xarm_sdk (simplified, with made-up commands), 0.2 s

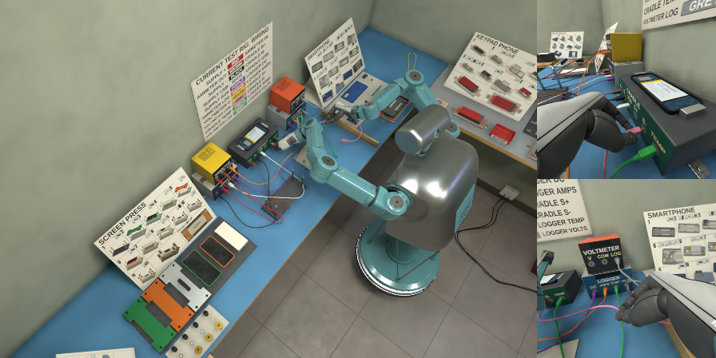R 630 -30 99, 36 65 -67, 87 -49 0, 0, tips 16 41 125, 17 51 125, 6 45 63. L 762 207 40, 64 0 -77, 0 -100 0, 0, tips 16 -39 124, 16 -59 125, 7 -44 69. Base. Camera 76 1067 1474, 35 -40 -85, -77 -64 -1
right.set_servo_cartesian([630.2, -30.1, 99.0, -179.7, -47.7, 60.5])
right.set_gripper_position(0)
right.move_thumb(15.8, 41.2, 124.9)
right.move_index(16.6, 51.4, 125.5)
right.move_middle(6.2, 44.9, 63.1)
left.set_servo_cartesian([761.9, 207.3, 39.5, 179.9, -40.0, 0.2])
left.set_gripper_position(0)
left.move_thumb(15.8, -39.1, 123.7)
left.move_index(15.7, -58.9, 124.9)
left.move_middle(6.6, -43.7, 68.9)
base.move(0.0, 0.0, 0.0)

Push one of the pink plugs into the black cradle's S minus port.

right.set_servo_cartesian([630.2, -30.2, 99.0, -179.7, -47.7, 60.5])
right.move_thumb(16.0, 54.0, 120.0)
right.move_index(18.3, 38.3, 120.3)
right.move_middle(6.2, 44.9, 63.0)
left.set_servo_cartesian([761.9, 207.0, 39.6, 179.9, -40.0, 0.2])
left.set_gripper_position(1)
left.move_thumb(18.3, -62.9, 113.3)
left.move_index(20.7, -34.4, 114.0)
left.move_middle(6.6, -43.7, 65.4)
base.move(0.0, 0.1, 0.0)
